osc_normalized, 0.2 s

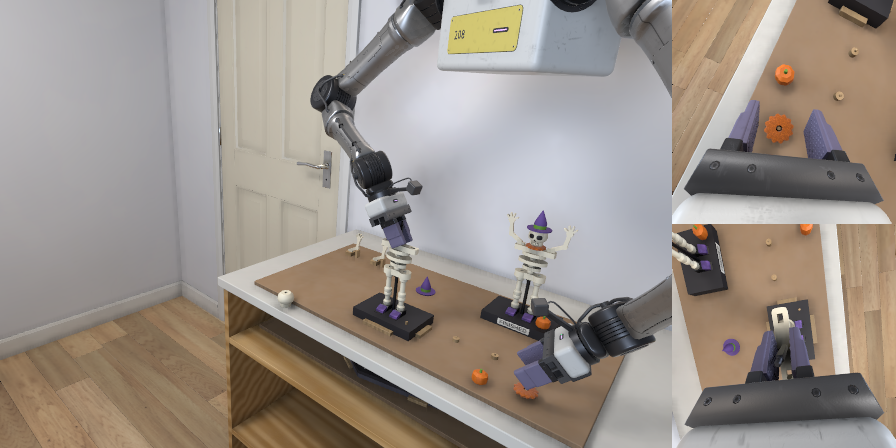R 158 -94 1017, -27 46 -84, 86 50 0, 17. L 39 217 871, 50 -50 -71, -71 -71 0, 57. Base. Camera 623 754 1366, -32 -89 -32, -94 32 5

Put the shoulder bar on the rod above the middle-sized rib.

[0.000, 0.001, 0.000, -0.013, 0.006, 0.000, 0.41, 0.000, 0.000, 0.000, 0.000, 0.000, 0.000, -0.21, 0.000, 0.000, 0.000]
